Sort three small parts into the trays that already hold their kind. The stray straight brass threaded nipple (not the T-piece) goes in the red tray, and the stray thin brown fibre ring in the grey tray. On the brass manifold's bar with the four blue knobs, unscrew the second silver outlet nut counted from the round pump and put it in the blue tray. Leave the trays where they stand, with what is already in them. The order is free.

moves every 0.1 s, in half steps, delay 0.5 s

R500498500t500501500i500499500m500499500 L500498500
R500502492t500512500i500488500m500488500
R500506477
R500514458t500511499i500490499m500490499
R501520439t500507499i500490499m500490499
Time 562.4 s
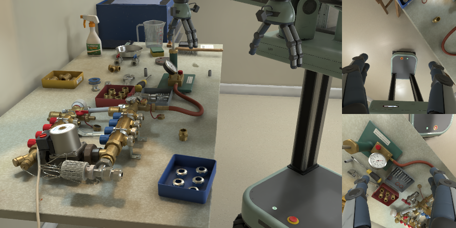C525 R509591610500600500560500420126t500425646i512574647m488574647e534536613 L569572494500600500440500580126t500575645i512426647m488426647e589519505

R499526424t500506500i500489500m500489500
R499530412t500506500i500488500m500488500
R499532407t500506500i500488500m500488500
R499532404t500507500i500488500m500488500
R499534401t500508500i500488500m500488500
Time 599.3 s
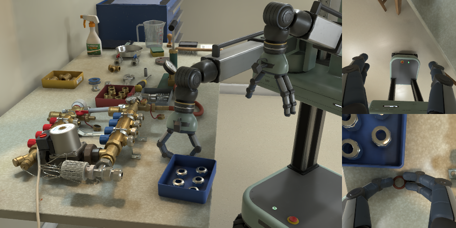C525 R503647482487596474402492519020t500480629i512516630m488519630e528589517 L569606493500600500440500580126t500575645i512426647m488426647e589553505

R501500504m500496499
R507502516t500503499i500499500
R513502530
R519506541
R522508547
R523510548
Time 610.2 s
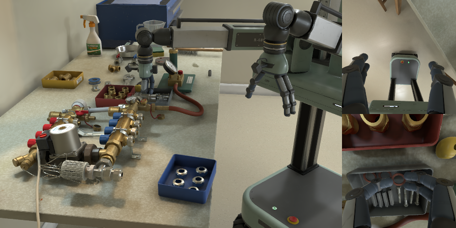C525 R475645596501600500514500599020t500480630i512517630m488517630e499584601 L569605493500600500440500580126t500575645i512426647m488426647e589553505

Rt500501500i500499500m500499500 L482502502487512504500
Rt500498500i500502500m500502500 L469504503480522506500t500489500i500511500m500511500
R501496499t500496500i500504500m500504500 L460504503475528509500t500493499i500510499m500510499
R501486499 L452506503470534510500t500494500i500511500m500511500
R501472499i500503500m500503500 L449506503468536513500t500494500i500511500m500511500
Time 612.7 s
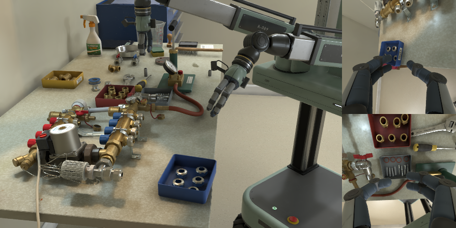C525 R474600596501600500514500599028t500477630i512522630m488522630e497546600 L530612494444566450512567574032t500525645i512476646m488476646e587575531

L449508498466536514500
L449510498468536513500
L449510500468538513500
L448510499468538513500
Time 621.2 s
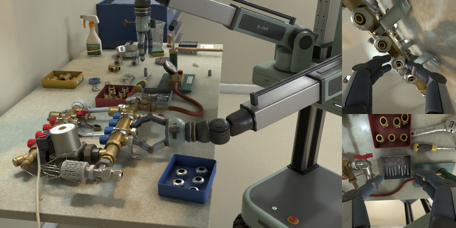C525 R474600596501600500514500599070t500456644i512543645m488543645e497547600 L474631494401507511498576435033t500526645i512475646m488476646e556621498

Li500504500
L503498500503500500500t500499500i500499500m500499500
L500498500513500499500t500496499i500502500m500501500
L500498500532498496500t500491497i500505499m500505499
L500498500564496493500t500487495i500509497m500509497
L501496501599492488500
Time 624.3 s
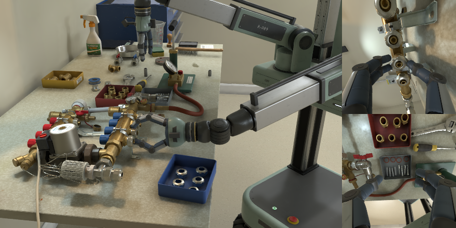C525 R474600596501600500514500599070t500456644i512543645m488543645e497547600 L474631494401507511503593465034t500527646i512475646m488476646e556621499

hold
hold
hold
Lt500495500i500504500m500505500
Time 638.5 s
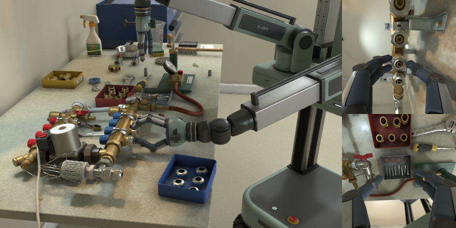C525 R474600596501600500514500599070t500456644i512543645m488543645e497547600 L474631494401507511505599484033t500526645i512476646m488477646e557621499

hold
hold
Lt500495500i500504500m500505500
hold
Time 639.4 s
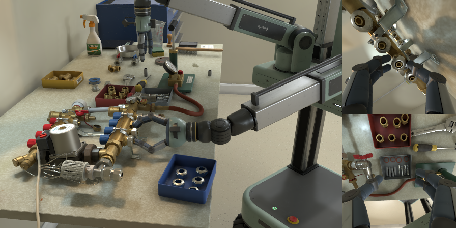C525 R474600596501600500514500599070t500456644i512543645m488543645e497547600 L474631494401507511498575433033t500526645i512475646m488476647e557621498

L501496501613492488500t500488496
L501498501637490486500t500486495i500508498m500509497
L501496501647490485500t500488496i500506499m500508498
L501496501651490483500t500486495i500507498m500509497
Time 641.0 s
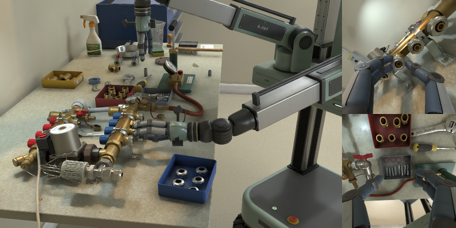C525 R474600596501600500514500599070t500456644i512543645m488543645e497546600 L475631494401507511512575565025t500522645i512480646m488481646e558621499

L532480496
L532462496503500500500t500492498i500505499m500506498
L531440491504498499500
L531436488511492494500
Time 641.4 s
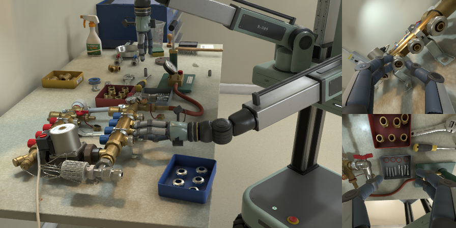C525 R474600596501600500514500599070t500456644i512543645m488543645e497547600 L476631494401507511512575565024t500522645i512480646m488481646e558621499

L527450487520484489500t500492497i500505498m500506498
L524472487528478483500t500493497m500505498
L523488486534472480500t500493498
L524494484537470480500m500506498
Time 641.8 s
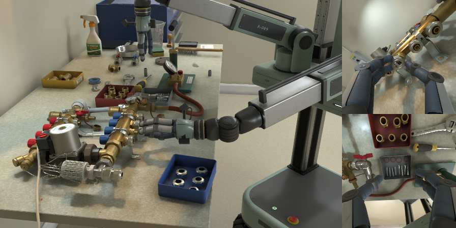C525 R474600596501600500514500599070t500456644i512543645m488543645e497547600 L481628494401507510512575565024t500522645i512480646m488480647e563619498

L525498483537470480500t500492497
L527500481537470480500t500491497i500506498m500507498
L525500480535472479500
L525500480535470479500
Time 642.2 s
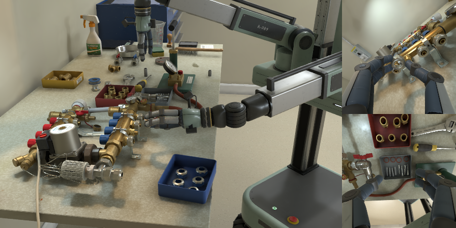C525 R474600596501600500514500599070t500456644i512543645m488543645e497547600 L485621492401513503511566574025t500522645i512480646m488480646e567610500

L525502480535470479500
L525502480537470480500
L525504477537470480500
L525502477537470480500
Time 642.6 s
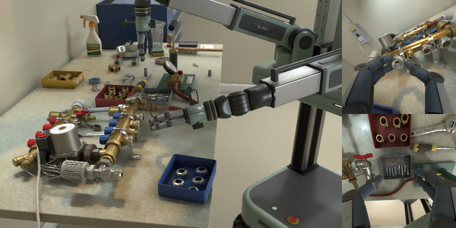C525 R474600596501600500514500599070t500456644i512543645m488543645e497547600 L489621488403525491505549587024t500521645i512480646m488480646e570604504

L525502477537470477500
L525502477537470477500
L525502477535470479500
L525502477537470480500
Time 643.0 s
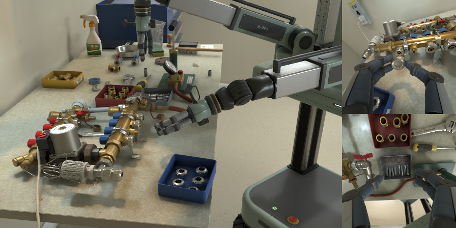C525 R474600596501600500514500599070t500456644i512543645m488543645e497547600 L493622485409538483495532595024t500521645i512480646m488480646e571598507

L525502477537470480500
L524502479537470480500
L524502479535470479500
L524502479535470479500
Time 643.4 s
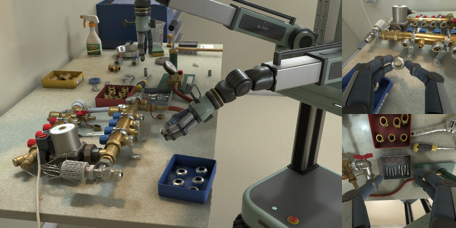C525 R474600596501600500514500599070t500456644i512543645m488543645e497547600 L497623482418552478482513597024t500521645i512480646m488480646e570592506

L524502479537472477500
L524502479537472477500
L524500479535472479500
L525502477535470479500
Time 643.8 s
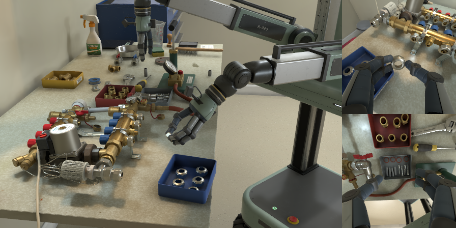C525 R474600596501600500514500599070t500456644i512543645m488543645e497547600 L501624478428565477467497594024t500521645i512480646m488480646e568586504

L524502476537470480500
L524502476537472480500
L524502476537472480500
L524504476535472479500
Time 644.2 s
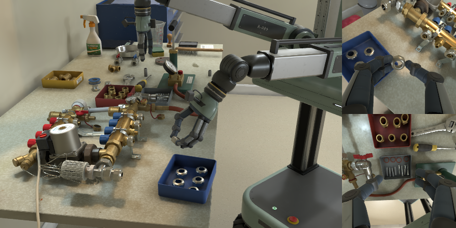C525 R474600596501600500514500599070t500456644i512543645m488543645e497547600 L505625475440578481451484586024t500521645i512480646m488480646e564580499

L524504479534472480500
L520502480530476481500
L517502483524480484500
L511500489517488489500
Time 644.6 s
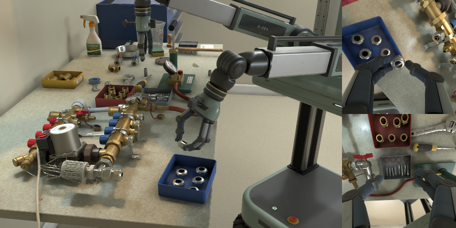C525 R474600596501600500514500599070t500456644i512543645m488543645e497547600 L509626472452587489436474572024t500521645i512480646m488480646e561576492

hold
hold
hold
hold
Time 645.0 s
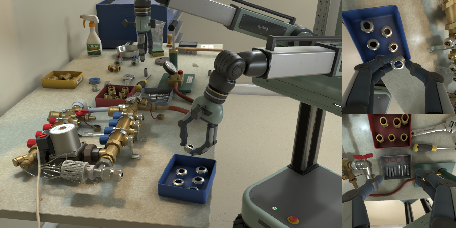C525 R474600596501600500514500599070t500456644i512543645m488543645e497547600 L513627468462593499423470557024t500521645i512480646m488480646e557573483

L500512500500506500500
L499526501500510500500
L499538501500510500500
L499540501
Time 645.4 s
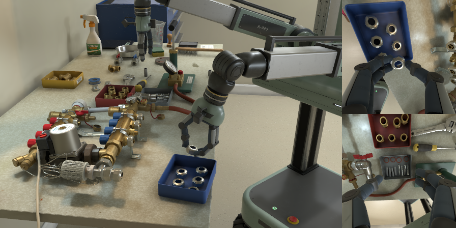C525 R474600596501600500514500599070t500456644i512543645m488543645e497547600 L514627467466594503420470552024t500521645i512480646m488480646e556573479

L500534500
L500528500
L500518500
hold
hold
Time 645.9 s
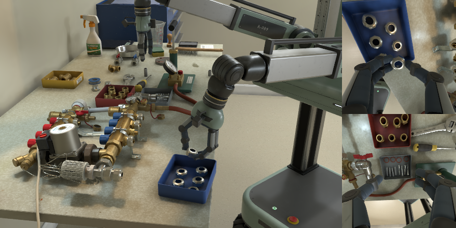C525 R474600596501600500514500599070t500456644i512543645m488543645e497547600 L514630468466594504422470555024t500521645i512480646m488480646e555576479

hold
Lt500494499i500505499m500505499
Lt500498500i500502500m500502500
Lt500501500i500499500m500499500
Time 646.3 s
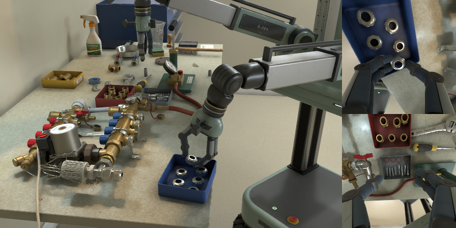C525 R474600596501600500514500599070t500456644i512543645m488543645e497547600 L514636468466594504423470556024t500521645i512480646m488480646e555580479

Lt500501500i500499500m500499500
hold
L503488500
L503478500t500500499
L501464501
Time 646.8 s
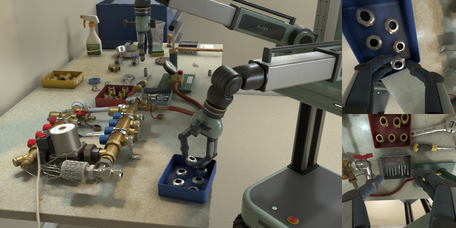C525 R474600596501600500514500599070t500456644i512543645m488543645e497547600 L513636468466594504423470556025t500522646i512479646m488480647e555580479

L500454500
L500448500m500499500
L500446500t500501501i500499500
L501460499
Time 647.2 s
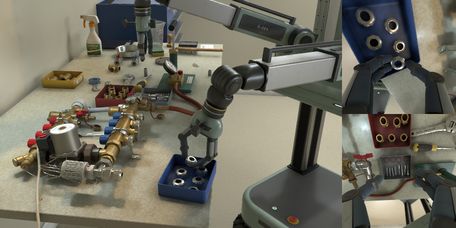C525 R474600596501600500514500599070t500456644i512543645m488543645e497547600 L514636468466594504423470556028t500523646i512478646m488478647e555580479

Lm500499500
hold
L500496500
hold
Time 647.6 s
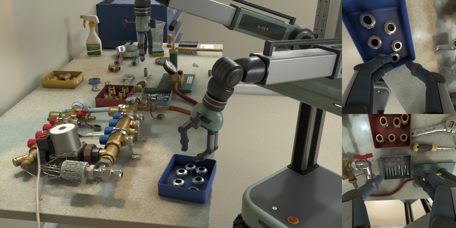C525 R474600596501600500514500599070t500456644i512543645m488543645e497547600 L514631468466594504423470556028t500523645i512478646m488478647e555575479

hold
hold
L506474503t500506500i500494500m500494500
L511448506t500517500i500482500m500482500
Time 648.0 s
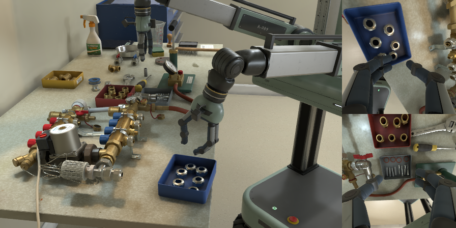C525 R474600596501600500514500599070t500456644i512543645m488543645e497547600 L514625468466594504423470556030t500524646i512477646m488477647e555571479

L530426515t500519500i500481500m500481500
L547424524
L554432528
L550448527
L534468517
L518484510
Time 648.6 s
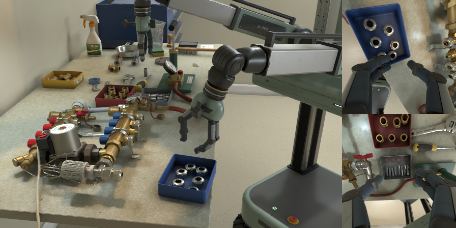C525 R474600596501600500514500599070t500456644i512543645m488543645e497547600 L514623468466594504423470556036t500527646i512474646m488474647e556568479

hold
hold
hold
hold
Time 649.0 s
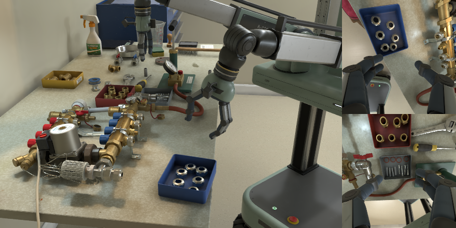C525 R474600596501600500514500599070t500456644i512543645m488543645e497547600 L521611472466594504423470556069t500544646i512458646m488458647e562559483

hold
hold
hold
hold
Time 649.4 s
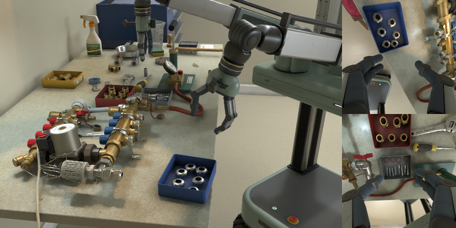C525 R474600596501600500514500599070t500456644i512543645m488543645e497547600 L523609473466594504423470556069t500544646i512458646m488457647e565558484

hold
hold
hold
hold
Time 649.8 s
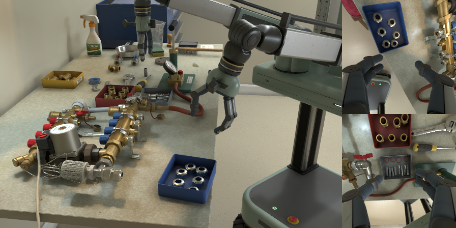C525 R474600596501600500514500599070t500456644i512543645m488543645e497547600 L523609473466594504423470556069t500544646i512458646m488457647e564558484

hold
hold
hold
hold
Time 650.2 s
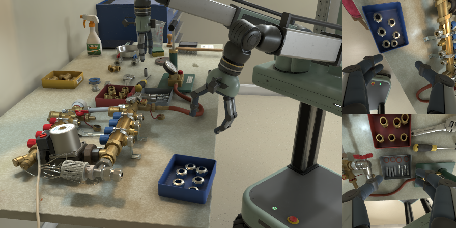C525 R474600596501600500514500599070t500456644i512543645m488543645e497547600 L523609473466594504423470556069t500544646i512458646m488457647e564558484

done
